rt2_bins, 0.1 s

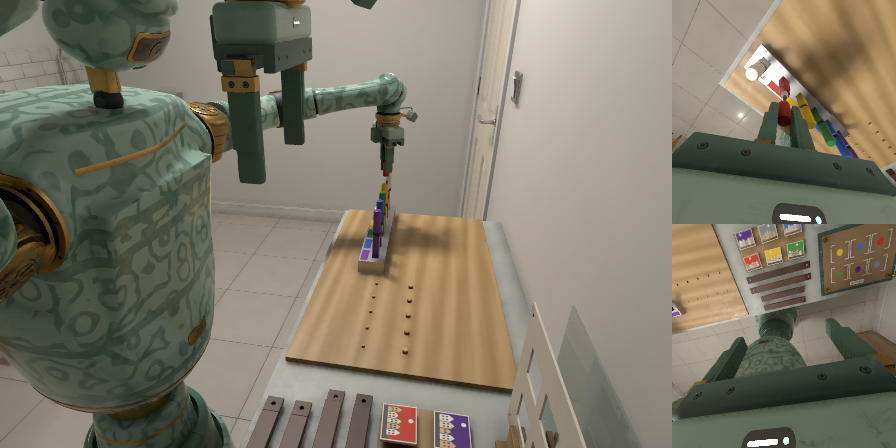R 377 -164 478, 0 0 -100, 0 -100 0, 110. L 415 644 199, 1 0 -100, 51 -86 1, 17. Base. Camera 512 -542 590, -18 88 -43, 98 20 -1

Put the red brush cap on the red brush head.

0 128 128 128 128 128 128 0 129 128 125 128 128 128 235 128 128 128
